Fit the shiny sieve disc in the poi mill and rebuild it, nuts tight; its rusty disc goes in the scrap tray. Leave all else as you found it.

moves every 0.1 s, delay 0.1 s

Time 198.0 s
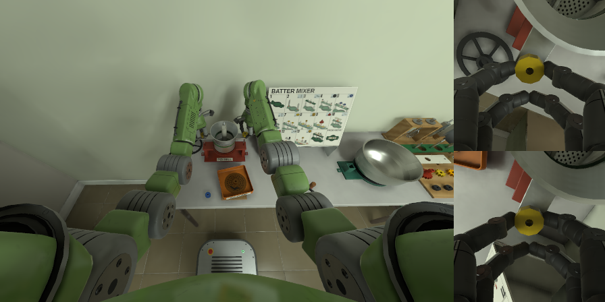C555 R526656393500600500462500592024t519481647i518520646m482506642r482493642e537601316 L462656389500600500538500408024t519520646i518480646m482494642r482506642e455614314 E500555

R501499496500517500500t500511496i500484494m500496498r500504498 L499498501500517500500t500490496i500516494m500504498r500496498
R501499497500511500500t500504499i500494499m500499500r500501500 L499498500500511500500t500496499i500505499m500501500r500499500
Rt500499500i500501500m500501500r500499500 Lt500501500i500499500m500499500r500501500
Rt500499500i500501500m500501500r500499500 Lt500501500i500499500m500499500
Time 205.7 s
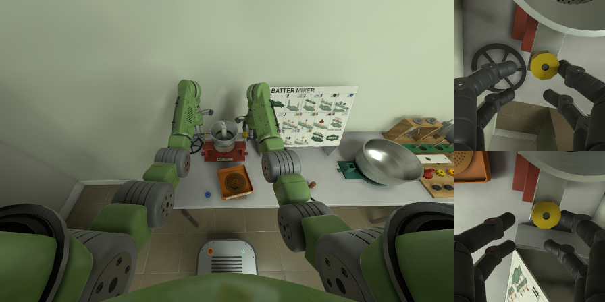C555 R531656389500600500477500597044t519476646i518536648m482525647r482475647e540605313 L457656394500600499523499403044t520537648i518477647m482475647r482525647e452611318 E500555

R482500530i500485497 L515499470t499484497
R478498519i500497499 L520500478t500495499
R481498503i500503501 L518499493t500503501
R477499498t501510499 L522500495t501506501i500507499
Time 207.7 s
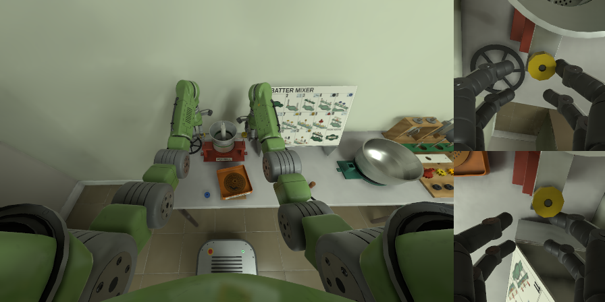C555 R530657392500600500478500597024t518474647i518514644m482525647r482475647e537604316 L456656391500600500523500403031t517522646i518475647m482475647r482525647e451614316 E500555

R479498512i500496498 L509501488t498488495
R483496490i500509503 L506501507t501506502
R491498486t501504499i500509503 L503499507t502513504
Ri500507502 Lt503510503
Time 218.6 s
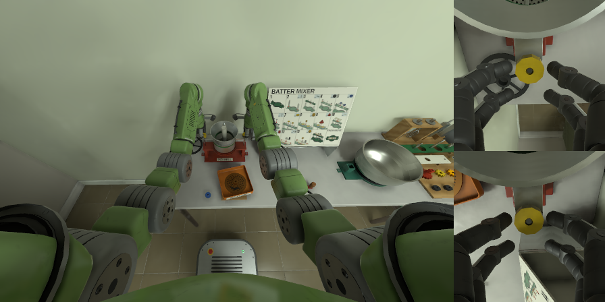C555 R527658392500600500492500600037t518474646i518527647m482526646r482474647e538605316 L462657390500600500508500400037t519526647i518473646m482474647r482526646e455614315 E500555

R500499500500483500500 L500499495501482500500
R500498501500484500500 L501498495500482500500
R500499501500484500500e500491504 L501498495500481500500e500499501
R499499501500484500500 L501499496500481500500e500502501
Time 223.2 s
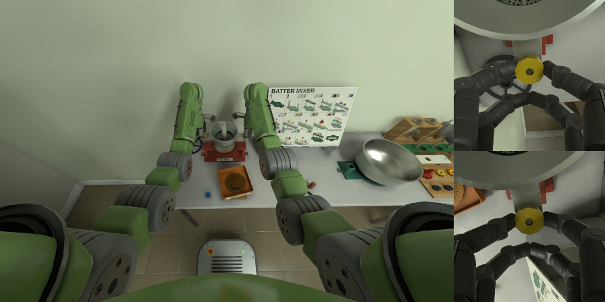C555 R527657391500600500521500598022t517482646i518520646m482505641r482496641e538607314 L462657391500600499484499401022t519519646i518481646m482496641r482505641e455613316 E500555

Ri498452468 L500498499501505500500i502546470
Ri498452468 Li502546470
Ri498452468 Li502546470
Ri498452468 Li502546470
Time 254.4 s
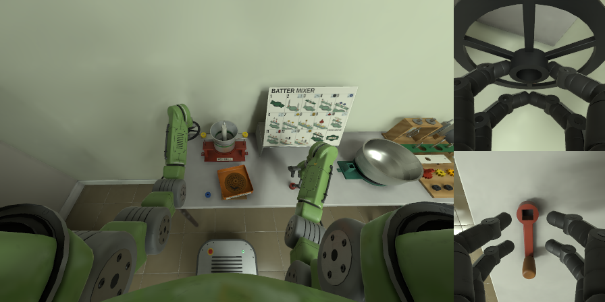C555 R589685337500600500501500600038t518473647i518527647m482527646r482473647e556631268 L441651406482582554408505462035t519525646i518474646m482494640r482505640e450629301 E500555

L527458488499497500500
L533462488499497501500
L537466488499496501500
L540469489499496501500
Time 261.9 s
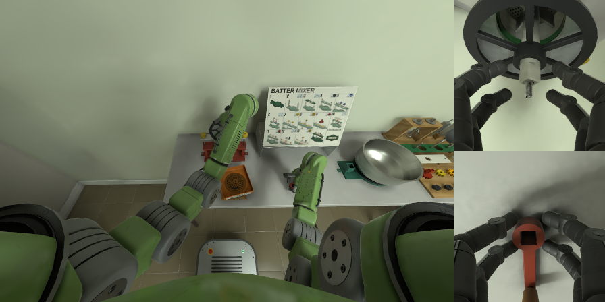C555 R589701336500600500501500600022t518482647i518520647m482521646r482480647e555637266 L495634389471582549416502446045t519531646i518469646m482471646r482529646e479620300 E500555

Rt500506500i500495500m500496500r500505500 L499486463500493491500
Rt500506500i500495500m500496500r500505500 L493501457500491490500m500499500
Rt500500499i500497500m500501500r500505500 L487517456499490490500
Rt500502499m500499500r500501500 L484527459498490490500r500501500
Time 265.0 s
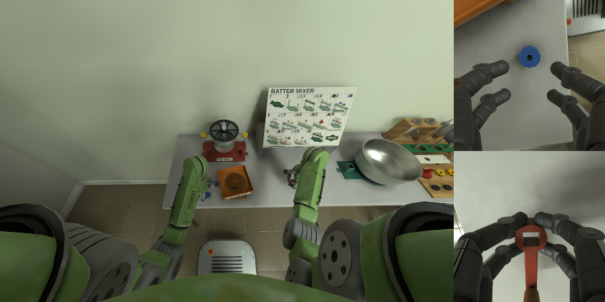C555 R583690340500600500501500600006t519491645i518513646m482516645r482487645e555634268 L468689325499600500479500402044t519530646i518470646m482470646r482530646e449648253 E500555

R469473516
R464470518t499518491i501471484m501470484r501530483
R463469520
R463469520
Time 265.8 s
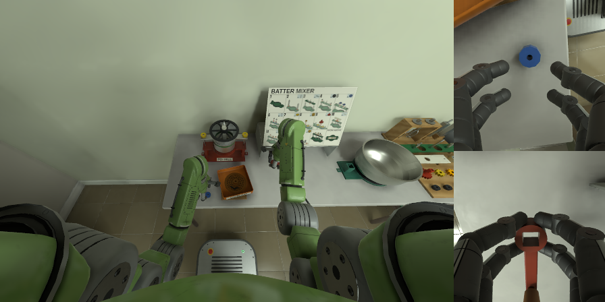C555 R552664357500600501501499600006t519491645i518513646m482516645r482487645e549624281 L468689325499600500479500402044t519530646i518470646m482470646r482530646e450648253 E500555

R464469520
R463469520
R463469520i501471484m501470484r501530483e487474524 Le500501501
R463469520i501471484m501470484r501530483e486472524
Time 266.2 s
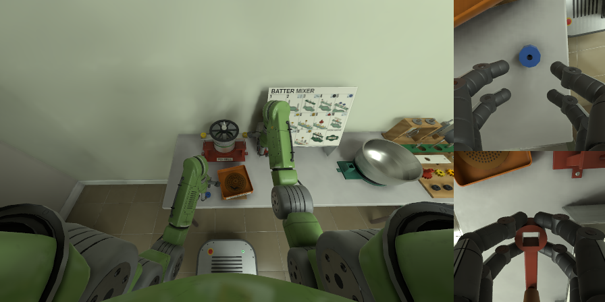C555 R538653365500600501501499600006t519491645i518513646m482516645r482487645e544614292 L468689324499600500479500402044t519530646i518470646m482470646r482530646e450648253 E500555

R463469520i501471484m501470484r501530483e485470524 Le500500501
R463470521i501471484m501470484r501530483e484471525
R463471521i501471484m501470484r501530483e483474526
R462471521i501471484m501470484r501530483e481475526
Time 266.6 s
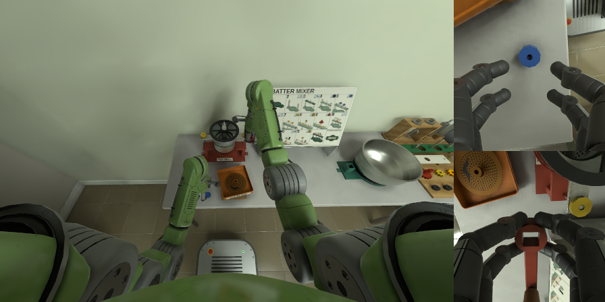C555 R519639376500600500501500600006t519491645i518513646m482516645r482487645e536601303 L468690324499600500479500402044t519530646i518470646m482470646r482530646e450648252 E500555

R462472521i502471484m501470484r501530483e480474526
R462473521i502471484m502470484r502530483e480474526
R463475521t498518491i502471484m502470484r502530483e479473526
R464478521i502471484m502470484r502530483e479474525
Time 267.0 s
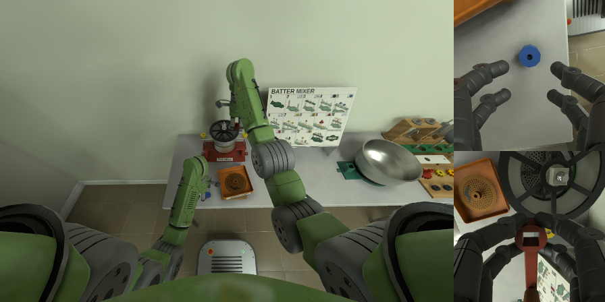C555 R505629385500600500501500600006t519491645i518513646m482516645r482487645e527589314 L468690324499600500479500402044t519530646i518470646m482470646r482530646e450648252 E500555

R470486518501501501500i502471484m502470484r502530483e482480521
R477496513i502471485m502470484r502530483
R488507507i502471485m502470484r502530483
R496515502i502471484m502470484r502530483
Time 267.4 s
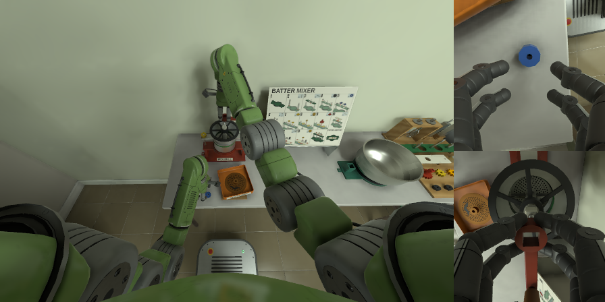C555 R494626391499600500502500600006t519491646i518513646m482516645r482488645e521582320 L469689324500600500479500402044t519530646i518470646m482470646r482530646e450648252 E500555

R500517499i502471484m502470484r502530483
R502512499i502471484m502470484r502530483
R502506499i502471484m502470484r502530483
Ri502471485m502470484r502530483
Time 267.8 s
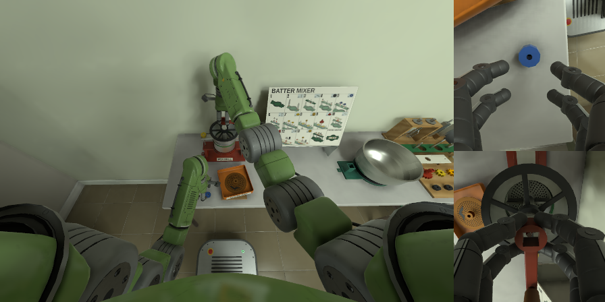C555 R494632392499600501502499600006t519491646i518513646m482516645r482487645e521586320 L468689324500600500479500402044t519530646i518470646m482470646r482530646e450648252 E500555

Ri502471485m502470484r502530483
Ri502471485m502470484r502530483
Ri502471484m502470484r502530483
Ri502471484m502470484r502530483
R501499497i502471484m502470484r502530483
R502499497i502471485m502470484r502530483
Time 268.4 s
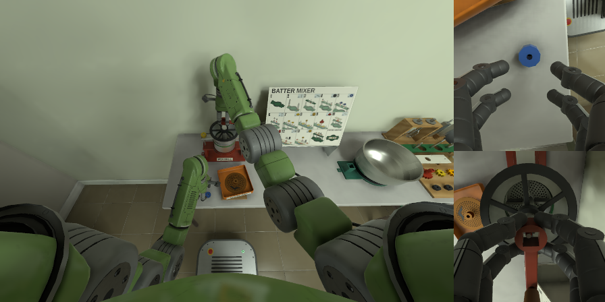C555 R494632392499600501502499600006t519491646i518513646m482516645r482487645e521587320 L468689324500600500479500402044t519530646i518470646m482470646r482530646e450648252 E500555

Ri502471485m502470484r502530483
Ri502471485m502470484r502530483
Ri502471484m502470483r502530483
Ri502471484m502470483r502530483
Ri502471484m502470484r502530483
R501500498i502471484m502470484r502530483
R501501497499501500500i502471484m502470484r502530483
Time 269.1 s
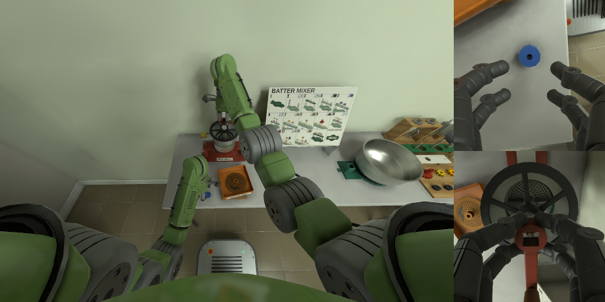C555 R494633391499600501502500600006t519491646i518513646m482516645r482487645e521587320 L468689324500600500479500402044t519530646i518470646m482470646r482530646e450648252 E500555

R501502497i502471484m502470484r502530483
R501503498500501500500i502471484m502470484r502530483
R501505498i502471484m502470484r502530483
R501505498i502471484m502470484r502530483
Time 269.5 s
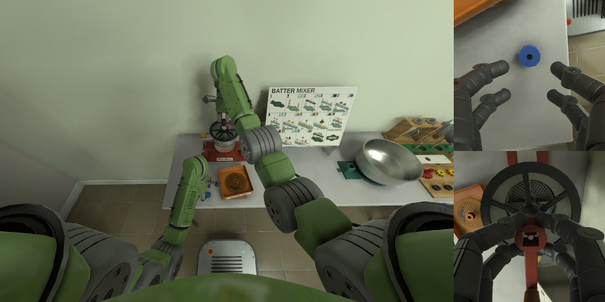C555 R494634391498600500503500600006t519491646i518513646m482516645r482487645e521588320 L468689324500600500479500402044t519530646i518470646m482470646r482530646e450648252 E500555

R501504498i502471484m502470484r502530483
R501504498i502471484m502470484r502530483
R501504499i502471484m502470484r502530483
R501504499i502471484m502470484r502530483
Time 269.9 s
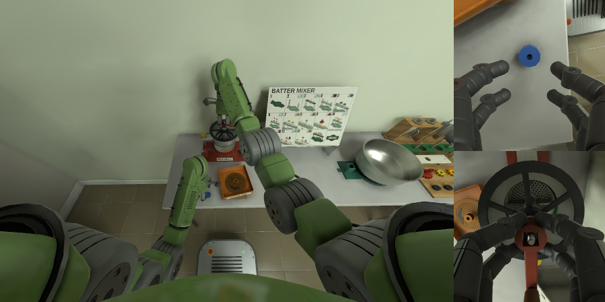C555 R494637391498600500504500600006t519491646i518513646m482516645r482487645e521590320 L468689324500600500479500402044t519530646i518470646m482470646r482530646e450648252 E500555

R501504498i502471484m502470483r502530482
R500504498i502471484m502470483r502530482
R500503498i502471484m502470483r502530482
R501502498i502471484m502470484r502530483
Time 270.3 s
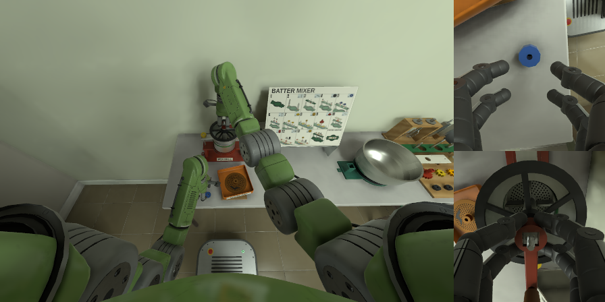C555 R494639391498600500503500600006t519491646i518513646m482516645r482487645e521591320 L468689324500600500479500402044t519530646i518470646m482470646r482530646e450648252 E500555

Rt498518491i502471484m502470484r502530483
Ri502471484m502470483r502530482
Ri502471484m502470483r502530482
Ri502471484m502470483r502530482
Rt499509496i501485493m501484493r501516493 L501503500
Rt501500500i500499500m500499500r500501500 L500508500500501500500
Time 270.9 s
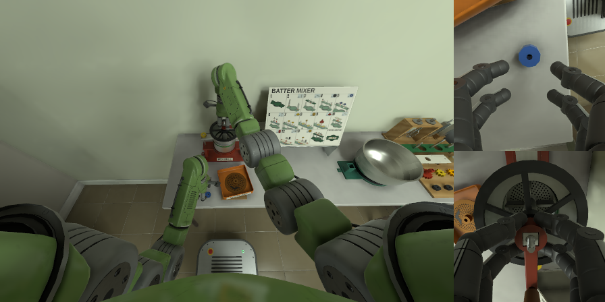C555 R494639391498600500503500600006t518491646i518513646m482516645r482487645e521591320 L468689324500600500479500402044t519530646i518470646m482470646r482530646e450648252 E500555

Rt500499500i500501500m500501500r500499500 L500514499500502499500
Rt500499500i500501500m500501500r500499500 L501520499500503499500
Rt499498500i500501500m500502500r500499500 L501521499
Rt499497500i500502500m500502500r500498500 L500516500
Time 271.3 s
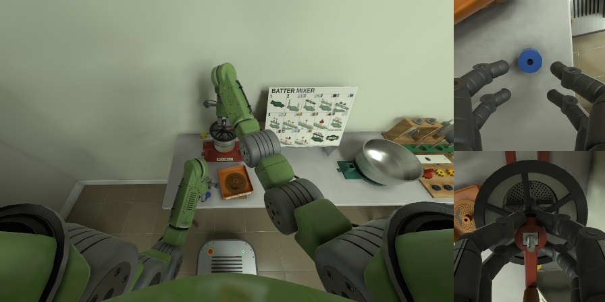C555 R494639391498600500503500600011t519489646i518515646m482518646r482485646e521591320 L469696324500600499476500403044t519530646i518470646m482470646r482530646e450649251 E500555

Rt499488500i500509500m500510500r500490500 L500509500
Rt499482500i500515500m500515500r500484500 L500504499
Rt500482500m500512500r500483500
Rt500493500i500506500m500505500r500494500
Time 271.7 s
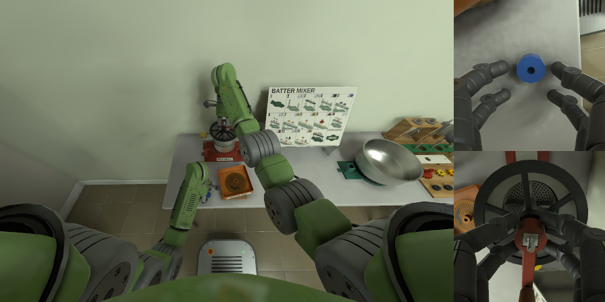C555 R494639391499600500503500600039t518472646i518527646m482530646r482472646e521591320 L468700325501600500476500403044t519530646i518470646m482470646r482530646e449649251 E500555

Rt500500501m500498500 Lt500495500i500505500m500505500r500495500
Rt500503500i500498500m500496500r500504500 Lt500490500i500511500m500510500r500489500
Rt500502500 Lt500489500i500512500m500511500r500488500
Lt500489500i500512500m500511500r500488500
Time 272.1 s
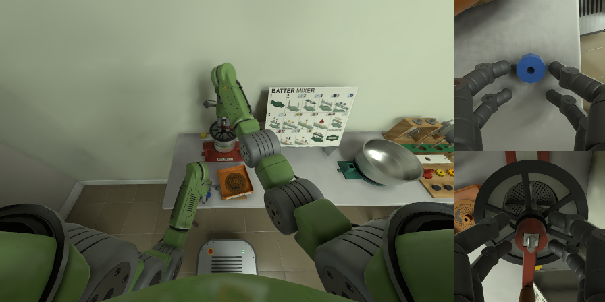C555 R494639391499600500503500600039t518472646i518527646m482528646r482472646e521591320 L468700325501600500476500403028t519522646i518478647m482477646r482522647e449649251 E500555

Lt500498499i500504499m500503499r500497499
Lt500494497i500511495m500508496r500492496
Lt500489495i500518492m500513494r500487494
Lt500487495i500518492m500514494r500486494
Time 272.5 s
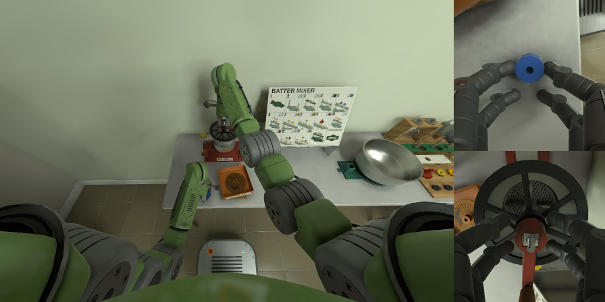C555 R494639391499600500503500600039t518472646i518527646m482528646r482473646e521591320 L468700325501600500476500403025t519521646i518480646m482487643r482512643e449649251 E500555

R500497499 Lt500485495i500519493m500511496r500489496
R501493499
R501485498 Lt500485495m500505499
R501477498
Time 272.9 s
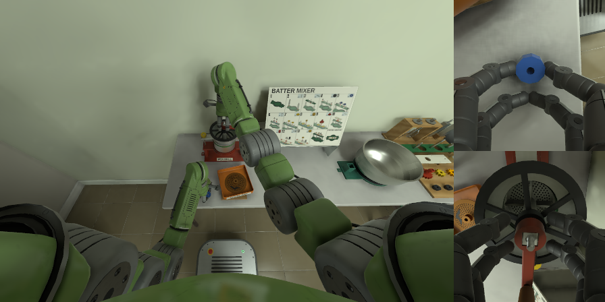C555 R494638391499600500504500600039t518472646i518527646m482528646r482473646e521590320 L468700325501600500476500403024t519520646i518480646m482493641r482506641e449649250 E500555

R504474494503500501500
R511475487507499501500
R521482478510499500500
R529491470512499500500
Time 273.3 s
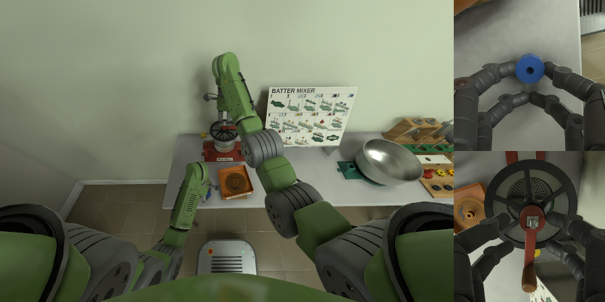C555 R499626387497599510503490599039t518472646i518527646m482527646r482473646e525593312 L469700324501600500476500403024t519520646i518480646m482494642r482506642e450649250 E500555

R534499466513499500500
R536504464512500499500e522534454
R536508464510500499500e522530453
R535511464509499499500e521530455 Le500500502
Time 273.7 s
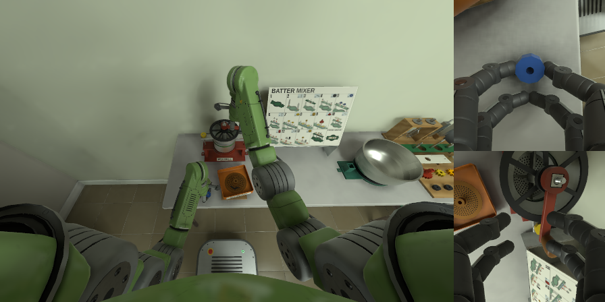C555 R513627373497596529502471596039t518472646i518527646m482527646r482473646e534608292 L468700325501600500476500403024t519520646i518480646m482494642r482506642e449649251 E500555

R535513465508499499500 L500498499
R535514465507499499500 L500495499
R535515465506499499500 L500492499
R535515466505500499500 L500489499
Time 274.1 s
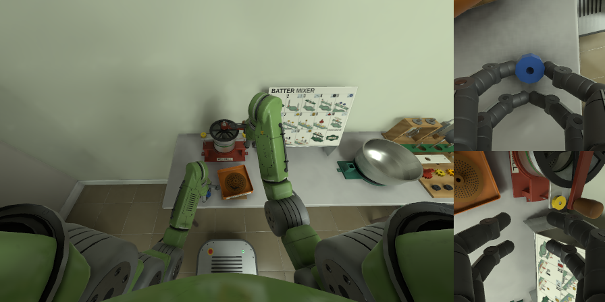C555 R528633358497591540500460592039t518472646i518527646m482527646r482473646e543622272 L468698325501600500476500403024t519520646i518480646m482494642r482506642e449649251 E500555

R532515468504500498500 L500488499
R528513472504500498500 L500490500
R522510478503500499500 L500493500
R514506485
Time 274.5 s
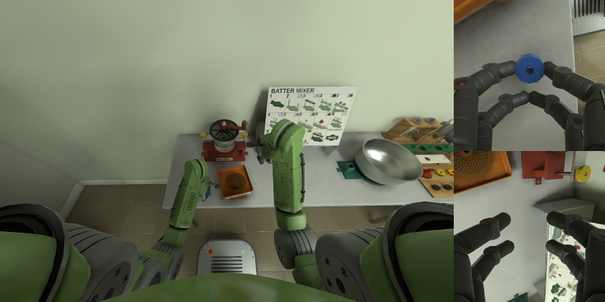C555 R539638348498589546499454589039t518472646i518527646m482527646r482473646e547629257 L468694325501600500476500403024t519520646i518480646m482494642r482506642e449649253 E500555

R508504492501500499500
hold
hold
R500499498
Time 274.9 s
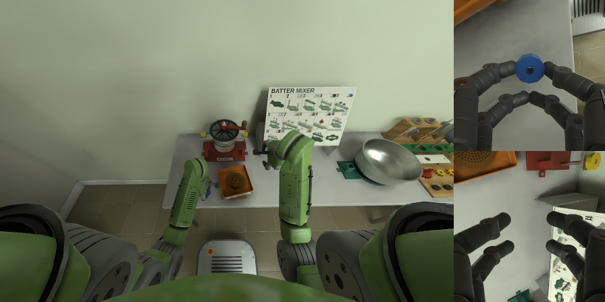C555 R543639345498588547499453588039t518472646i518527646m482527646r482473646e547630254 L468694325500600500476500403024t519520646i518480646m482494642r482506642e450649252 E500555

R500499498
L500497500
L500493503500499500500
L501485508500496500500
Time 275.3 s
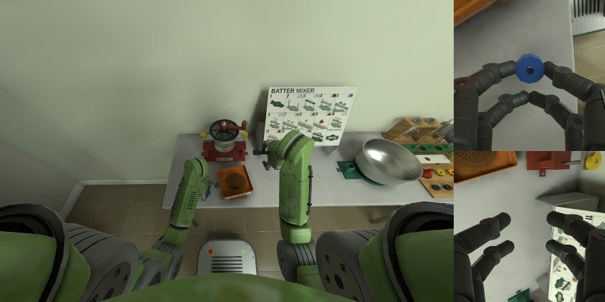C555 R543639345498588547499453588039t518472646i518527646m482527646r482473646e547630254 L468692327500600500477500403024t519520646i518480646m482494642r482506642e450649254 E500555

L501476515500493500500
L502468520500492500500
L503464521500491500500
L503462522501490499500
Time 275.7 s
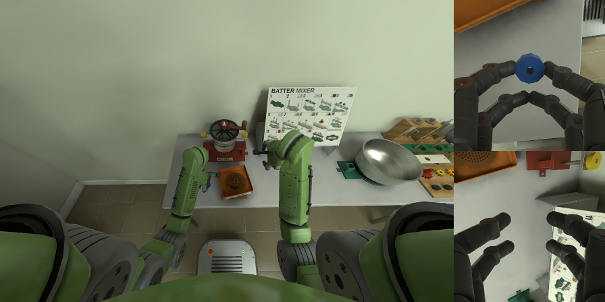C555 R543639345498588547499453588039t518472646i518527646m482527646r482473646e547630254 L469680334501600500488500401024t519520646i518480646m482494642r482506642e452645264 E500555

L504459524501489499500
L506456526500488500500
L508454528500488500500
L510456530501488499500
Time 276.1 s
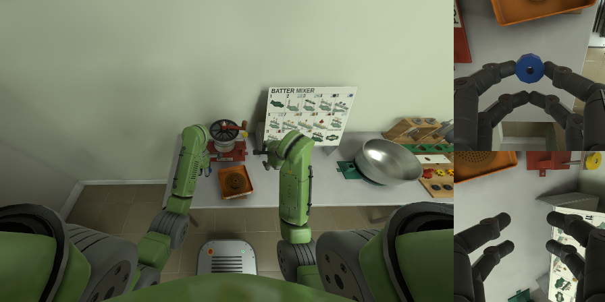C555 R543639345498588547499453588039t518472646i518527646m482527646r482473646e547630254 L472659348501600500508500400024t519520646i518480646m482494642r482506642e455627276 E500555

L511458532501488499500
L513460534501488500500
L514462534500489500500
L515464535500488500500
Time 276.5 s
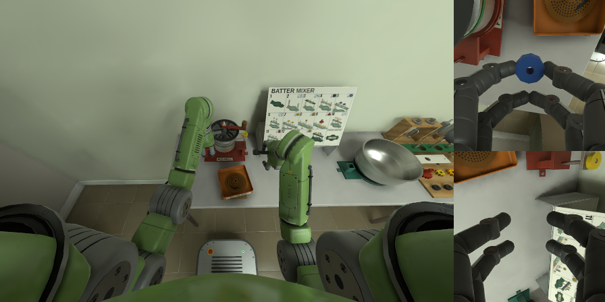C555 R543639345498588547499453588039t518472646i518527646m482527646r482473646e547630254 L477645361501600500524500403024t519520646i518480646m482494642r482506642e459610291 E500555

Re500501501 L516466536501488500500e512461535
Re500502501 L517467536501488500500e513460535
L518470537501489500500e514466537
Re500497500 L518474537501489500500e514472537
